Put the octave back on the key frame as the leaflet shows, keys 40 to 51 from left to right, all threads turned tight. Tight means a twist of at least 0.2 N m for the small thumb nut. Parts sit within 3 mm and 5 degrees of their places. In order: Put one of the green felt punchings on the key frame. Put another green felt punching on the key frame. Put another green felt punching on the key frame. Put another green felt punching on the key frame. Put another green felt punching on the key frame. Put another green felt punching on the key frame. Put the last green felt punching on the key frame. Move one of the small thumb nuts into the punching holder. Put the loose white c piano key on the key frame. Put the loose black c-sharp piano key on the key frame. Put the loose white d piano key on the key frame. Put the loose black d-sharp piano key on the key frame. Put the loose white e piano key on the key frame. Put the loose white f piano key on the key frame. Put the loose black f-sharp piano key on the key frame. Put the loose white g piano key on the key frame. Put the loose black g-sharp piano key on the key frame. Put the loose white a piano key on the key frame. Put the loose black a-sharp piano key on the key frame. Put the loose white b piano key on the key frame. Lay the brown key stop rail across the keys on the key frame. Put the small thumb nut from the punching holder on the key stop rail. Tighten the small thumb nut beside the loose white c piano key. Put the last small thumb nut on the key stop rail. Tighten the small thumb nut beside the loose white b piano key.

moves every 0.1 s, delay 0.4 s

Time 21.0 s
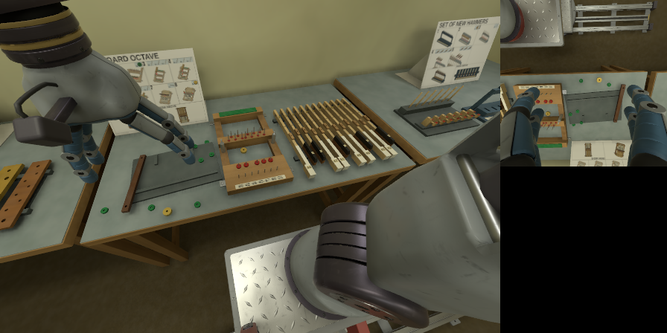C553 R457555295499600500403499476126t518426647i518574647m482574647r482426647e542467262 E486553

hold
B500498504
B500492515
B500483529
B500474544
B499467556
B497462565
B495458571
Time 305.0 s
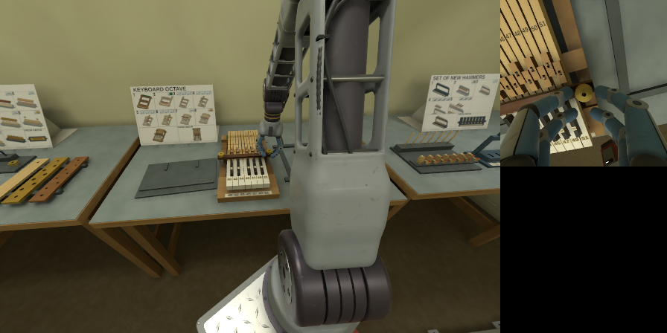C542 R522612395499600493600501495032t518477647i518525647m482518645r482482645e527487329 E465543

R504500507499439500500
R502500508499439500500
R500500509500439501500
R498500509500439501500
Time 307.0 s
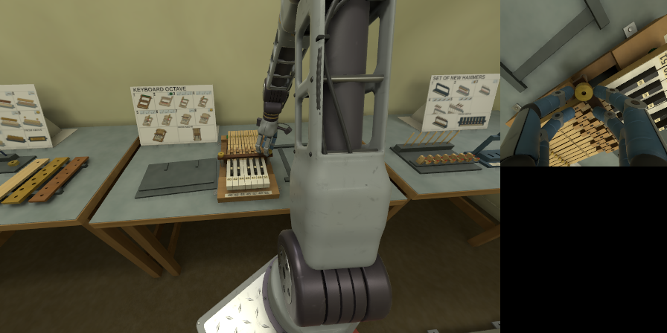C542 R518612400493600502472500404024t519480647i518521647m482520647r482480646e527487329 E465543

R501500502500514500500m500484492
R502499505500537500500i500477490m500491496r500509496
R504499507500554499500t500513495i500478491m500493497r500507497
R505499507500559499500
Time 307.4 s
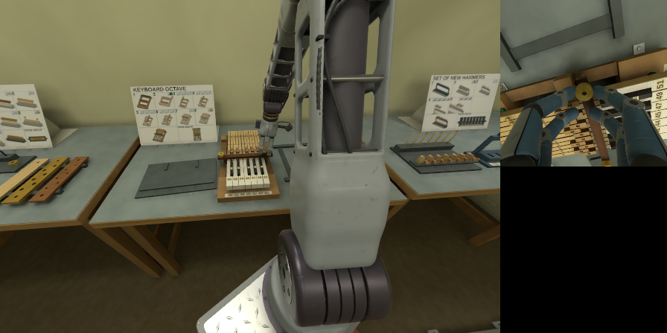C542 R518612400493600501484500401021t519482646i518520647m482513645r482487645e527487329 E465543

R506500505500558500500t500512495i500479491m500494497r500506497
R507499504500558500500
R508499502500558499500i500481492m500495498r500505498
R508500501500558499500
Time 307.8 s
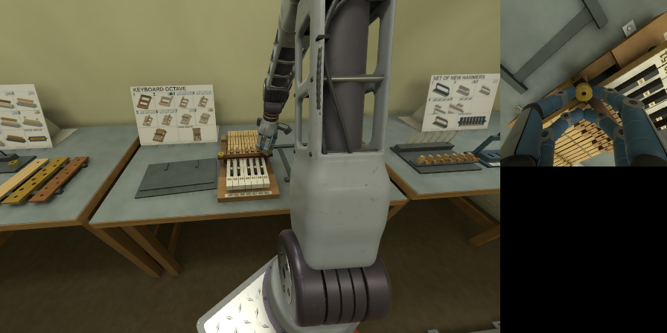C542 R519612401494600504442500419020t519483646i518519646m482506641r482494641e527487329 E465543

R507499499500558499500
R507499497500559500500
R506499496500559500500
R505499494500560500500t500514494i500481492m500494497r500506497
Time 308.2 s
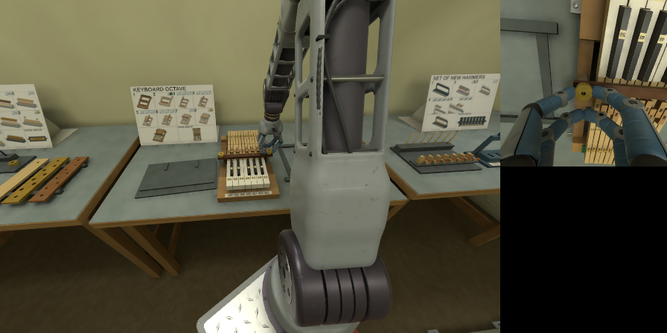C542 R522612403499600507400500490020t519482646i518518646m482506641r482494641e527487329 E465543

R504500493500560499500
R502499492500561499500t500515494i500481492m500493497r500507497
R500499492500562500500i500480492
R498499492500562500500t500516494m500492497r500508497
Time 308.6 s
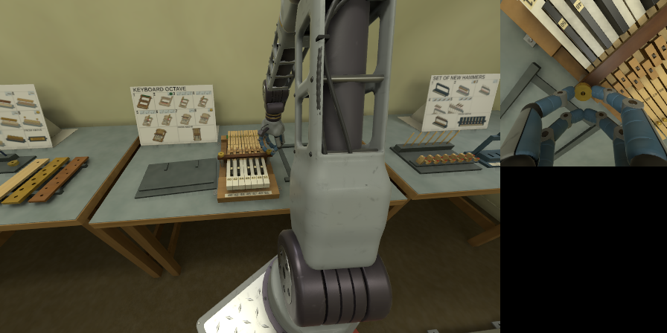C542 R525612402504600505428500569020t519482646i518518646m482506642r482494642e527487329 E465543

R497499492500561500500
R495499494500561500500r500507497
R493500495500561500500t500514494i500481492m500493496
R492500496500561499500t500513495i500483493m500495497r500505498
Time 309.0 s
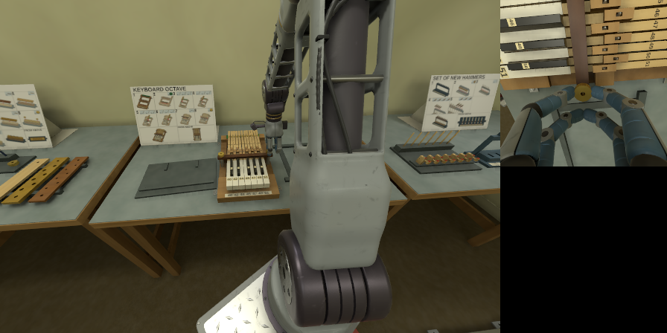C542 R526612399507600499508500600020t519481646i518517646m482506642r482494642e527487329 E465543

R491499498500562499500t500512495i500484494m500496498r500504498
R491499500500562500500i500485494m500497498r500503498
R491500502501561500500
R492500504501561500500
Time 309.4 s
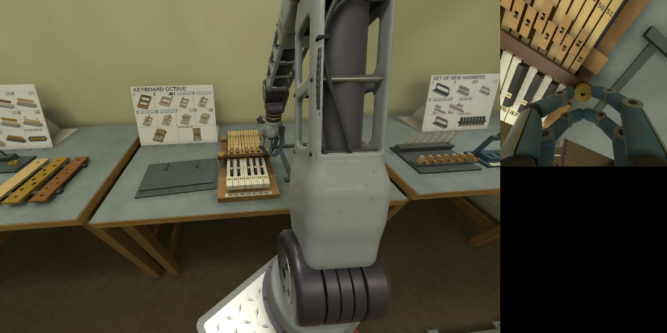C542 R525612395504600494583500556020t518482646i518518646m482505642r482494642e527487330 E465543

R492499505500561500500t500509497i500488496m500497499r500503499
R494499507500561500500t500502500i500496499m500499500r500501500
R496500507500556500500t500499500i500499500m500501500r500499500
R498500505500534500500t500499500i500500499
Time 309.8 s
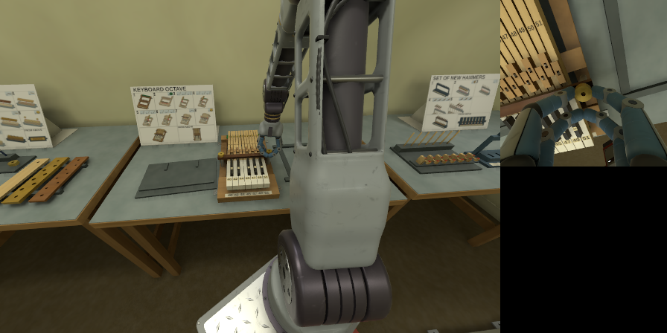C542 R520612395497600493592500460020t518482646i518518646m482506642r482493642e527487329 E465543

R499500501500507500500t500499500m500501500r500499500
R501500497500475500500t500499500i500500499m500501500r500499500
R503500494500451500500t500496500i500502500m500503501r500497501
R506500494500440500500i500503500m500504500r500496500
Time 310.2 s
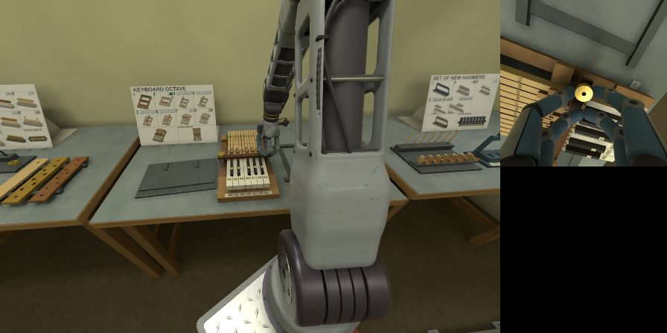C542 R518612398493600497533500406023t518481646i518520647m482507642r482492642e527487330 E465543

R507500494500439500500t500498500i500503500m500503500
R508500496500439501500i500501500m500505501r500495501
R508500498500439501500m500509503r500492503
R508500501500439500500m500510503r500491503
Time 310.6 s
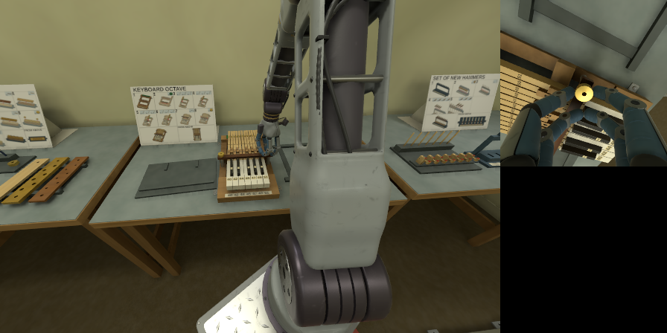C542 R519612396494600495561500421026t518480646i518521646m482508642r482491642e527487330 E465543

R508500502500439500500t500499500m500509503r500492503
R508500504500439500500
R507500505500439501500m500503501r500497501
R505500507499439501500
